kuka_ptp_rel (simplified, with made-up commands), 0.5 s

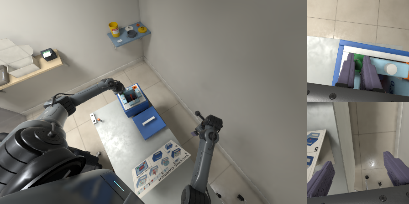R joints 17 -5 -13 79 3 -95 114, 521 -121 290, 1 3 -100, 97 -24 1, 94. L joints 9 52 -26 72 -40 -49 -53, 431 584 216, 17 40 -90, 92 -40 0, 17. Torso joints 740. Base. Camera 208 37 1071, 34 26 -91, 61 -80 0

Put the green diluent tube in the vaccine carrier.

L: PTP_REL {A1 0.91, A2 -1.09, A3 -1.71, A4 -2.52, A5 2.56, A6 0.99, A7 -1.83}
L: GRIP(10.7)
